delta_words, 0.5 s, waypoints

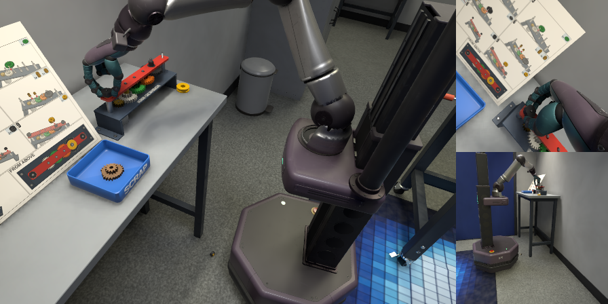R -252 419 634, 1 100 0, -100 1 8, 17, tips 14 30 124, 24 62 125, 6 63 125, -10 41 61, -21 40 55. Base. Camera 1357, 7 68 73, 99 -10 0

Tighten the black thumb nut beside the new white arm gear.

R up 1 tipaway 1 cw 54 close 15t503517495i498492497m500491496r500501496l500501497 B500500500
